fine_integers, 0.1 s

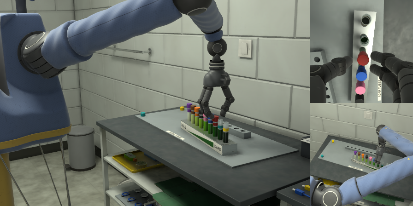R 676 -435 148, 0 0 -100, -98 22 0, 36, tips 0 -29 176, 15 28 177, -15 29 178. Camera -297 -1522 523, 52 83 -22, 84 -54 -3
67615,-43454,14786,-19585,24538,-12,3554,0,-2947,17593,1517,2790,17702,-1517,2926,17788

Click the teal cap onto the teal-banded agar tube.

67614,-41090,16964,-19651,24486,7,4141,0,-3274,17586,1517,3154,17723,-1517,3176,17783
